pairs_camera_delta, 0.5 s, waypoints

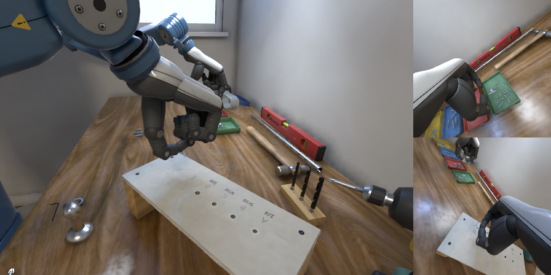R -55 33 417, -3 89 46, 68 -32 66, 0, tips 25 57 154, 27 74 156, 9 63 92, -14 60 82, -31 59 74. L 8 -155 837, -1 90 44, -98 8 -19, 10, tips 25 -44 154, 25 -89 157, 9 -62 105, -14 -57 94, -30 -55 84. Camera 361, 1 -89 -45

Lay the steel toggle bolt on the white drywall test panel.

R: position x=+51 y=+56 z=-43 rotation rx=-1.0 ry=+12.8 rz=+5.9 thumb thumb_x=+0 thumb_y=+2 thumb_z=-1 index index_x=+0 index_y=-2 index_z=-1 middle middle_x=+0 middle_y=+0 middle_z=+1 ring ring_x=+0 ring_y=+0 ring_z=+0 little little_x=+1 little_y=+0 little_z=+0 | L: position x=+0 y=+0 z=+0 grip=+1 index index_x=+0 index_y=+0 index_z=+0 middle middle_x=+0 middle_y=+0 middle_z=+0 ring ring_x=+0 ring_y=+0 ring_z=-1 little little_x=+0 little_y=+0 little_z=+0
